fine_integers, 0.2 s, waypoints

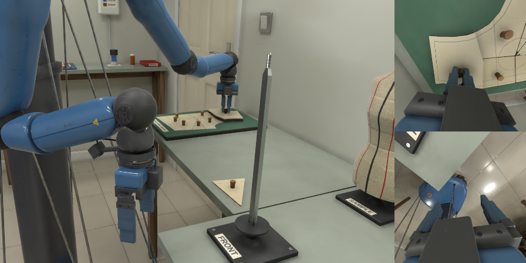R 260 -240 73, 0 0 -100, 0 -100 0, 94. L 323 726 50, 0 -1 -100, -98 -18 1, 14. Base. Camera 470 -786 456, -17 93 -32, 98 19 3
25973,-23997,7309,31415,-2,-2,9400,32327,72553,4965,24053,-20091,-2,1437,0,0,0

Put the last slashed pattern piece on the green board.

25976,-24025,7299,31416,-2,-2,9400,32348,72661,4633,24006,-20175,5,23,6,-8,-1
